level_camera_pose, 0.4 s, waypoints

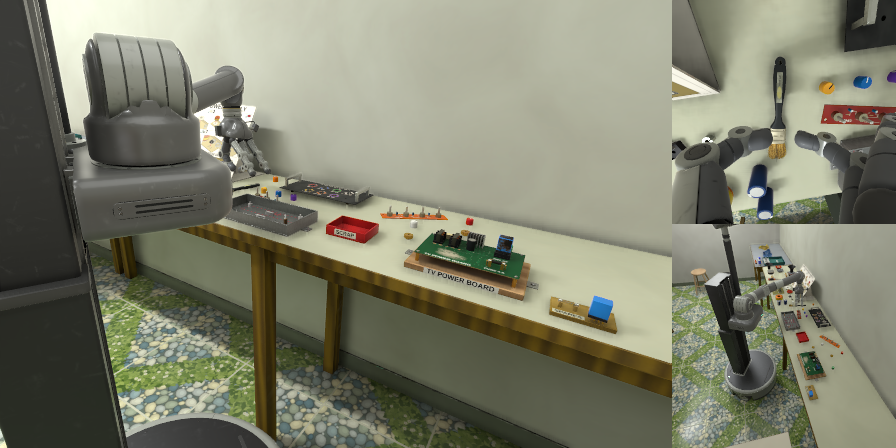R -318 301 1247, 6 100 -5, 75 -8 -65, 26, tips 0 -26 158, 30 124 158, 0 23 160, -30 125 157. Camera 1171, 2 36 93, 100 -5 0
R421575562506600495575492435026t500500500i500500500m500500500r500500500

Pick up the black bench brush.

R420592563506600496575493435026i500502499m500501500r500500501
